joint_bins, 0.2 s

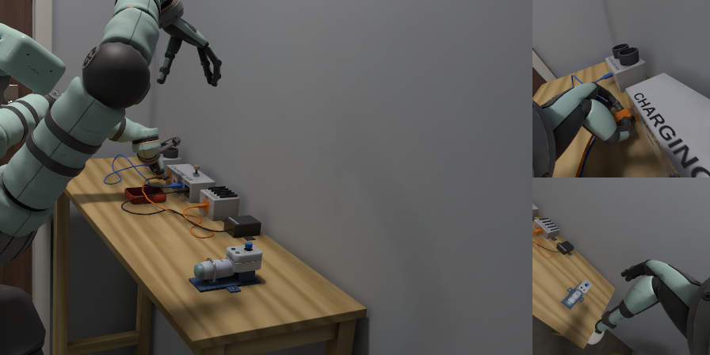R joints 162 61 -90 86 -110 119 -161, 456 -100 428, 0 0 -100, 100 0 0, 81, tips 13 -10 103, 18 89 104, 3 90 105. L joints 108 74 -119 63 -126 59 -65, 684 573 24, 51 2 -86, 3 -100 -1, 6, tips 15 -26 91, 15 -51 92, 5 -38 53. Torso joints 142. Base. Camera -43 -1273 614, 49 83 -27, 87 -48 9

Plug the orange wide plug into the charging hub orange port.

128 128 128 128 128 128 128 255 128 128 128 128 128 128 128 128 128 128 124 127 124 129 134 129 0 128 128 128 128 128 128 128 128 128 128 128 128 128
